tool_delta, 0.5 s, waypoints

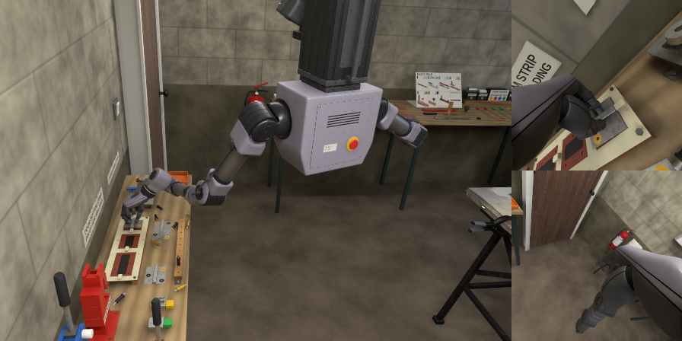R 387 676 1807, 0 100 0, -47 0 89, 96, tips 15 -12 123, 26 105 124, 5 106 125, -16 106 122, -40 102 103. L -462 995 1397, -5 98 -19, 99 7 11, 8, tips 15 -34 124, 21 -56 125, 5 -56 125, -12 -43 56, -28 -40 51. Base. Camera 1892, 3 46 89, 100 -5 0

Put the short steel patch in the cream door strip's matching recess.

R500500500 L498498507495521500492t503480493i499511496m500509496r500500500l500500500 B500500500
